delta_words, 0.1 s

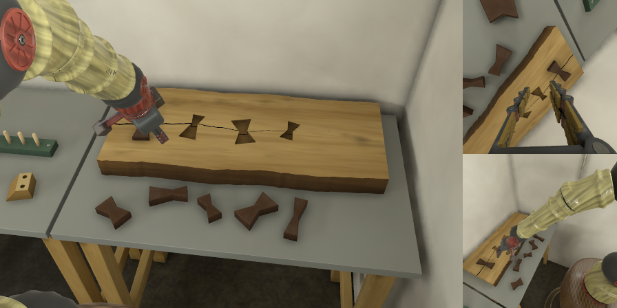R -184 705 752, 3 85 52, -59 -41 70, 46. Base. Camera 1692, -1 73 69, 100 2 0

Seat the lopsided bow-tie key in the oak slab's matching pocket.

R right 17 down 12 near 38 tipnear 10 cw 14 tipleft 6 B500500500
